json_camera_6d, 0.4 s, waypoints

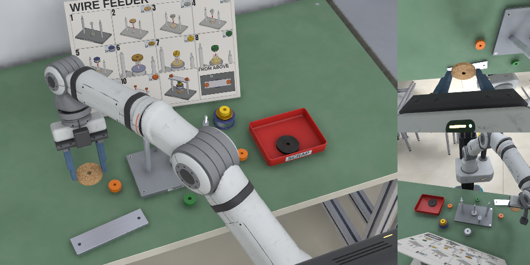R -242 82 1413, 13 89 44, 94 -25 24, 57. Camera 2099, 2 -65 -76
{"arm": {"position": [-0.242, 0.082, 1.413], "rotation": [-0.327, -0.378, 0.866, 0.936, -0.254, 0.243], "gripper": 0.057}}

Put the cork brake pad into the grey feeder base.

{"arm": {"position": [-0.126, -0.012, 1.397], "rotation": [-0.328, -0.375, 0.867, 0.936, -0.257, 0.243], "gripper": 0.047}}
